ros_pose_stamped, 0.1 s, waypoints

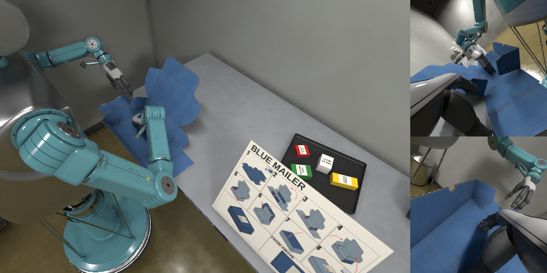R 357 -12 795, 1 3 -100, 0 100 3, 96, tips 16 -10 122, 22 106 124, 4 106 126. L 408 233 851, 3 -20 -98, -13 97 -21, 96, tips 15 12 123, 21 -106 124, 4 -106 125. Base. Camera 98 -679 1622, 42 45 -79, 74 -68 1
right_pose: {position: {x: 0.3572, y: -0.0123, z: 0.7955}, orientation: {x: 0.001, y: 1.000, z: 0.014, w: 0.004}}
right_gripper: {position: 0.0960}
right_thumb: {thumb_x: 0.0155, thumb_y: -0.0097, thumb_z: 0.1223}
right_index: {index_x: 0.0216, index_y: 0.1061, index_z: 0.1237}
right_middle: {middle_x: 0.0041, middle_y: 0.1063, middle_z: 0.1255}
left_pose: {position: {x: 0.4078, y: 0.2331, z: 0.8513}, orientation: {x: -0.066, y: 0.992, z: -0.103, w: 0.007}}
left_gripper: {position: 0.0960}
left_thumb: {thumb_x: 0.0151, thumb_y: 0.0123, thumb_z: 0.1229}
left_index: {index_x: 0.0214, index_y: -0.1057, index_z: 0.1242}
left_middle: {middle_x: 0.0042, middle_y: -0.1061, middle_z: 0.1251}
base: {forward: 0.0000, left: 0.0000, turn_left: 0.000}

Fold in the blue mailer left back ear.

right_pose: {position: {x: 0.3568, y: -0.0141, z: 0.7860}, orientation: {x: 0.005, y: 1.000, z: -0.002, w: 0.000}}
right_gripper: {position: 0.0953}
right_thumb: {thumb_x: 0.0155, thumb_y: -0.0078, thumb_z: 0.1227}
right_index: {index_x: 0.0215, index_y: 0.1058, index_z: 0.1237}
right_middle: {middle_x: 0.0021, middle_y: 0.1048, middle_z: 0.1270}
left_pose: {position: {x: 0.4084, y: 0.2337, z: 0.8501}, orientation: {x: -0.065, y: 0.992, z: -0.104, w: 0.007}}
left_thumb: {thumb_x: 0.0150, thumb_y: 0.0125, thumb_z: 0.1235}
left_index: {index_x: 0.0219, index_y: -0.1063, index_z: 0.1239}
left_middle: {middle_x: 0.0042, middle_y: -0.1063, middle_z: 0.1251}
base: {forward: 0.0000, left: -0.0001, turn_left: 0.000}
